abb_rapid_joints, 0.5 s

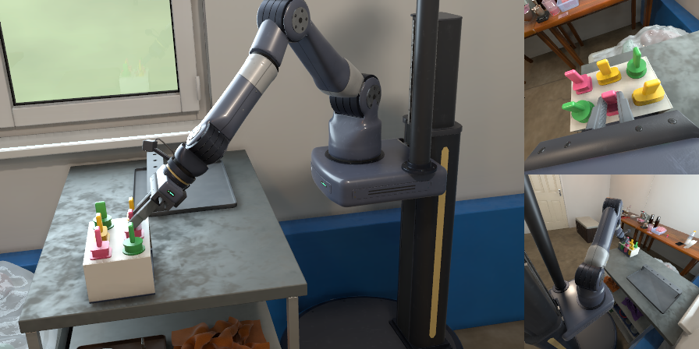R joints -36 55 71 -67 28 90, 663 313 132, 74 0 -67, 0 -100 0, 21. Torso joints 518. Base. Camera 619 1528 683, -18 -91 -36, -98 21 -4
MoveAbsJ [-35.5,55.4,70.8,-67.1,28.0,90.4], vmax, fine, tool0;
g_MoveTo 20.7;
Set_torso [518.2];
Set_base [0.0,0.0,0.0];

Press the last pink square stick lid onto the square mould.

MoveAbsJ [-35.5,55.4,70.5,-65.4,28.5,88.9], vmax, fine, tool0;
g_MoveTo 40.7;
Set_base [0.0,-0.1,0.0];
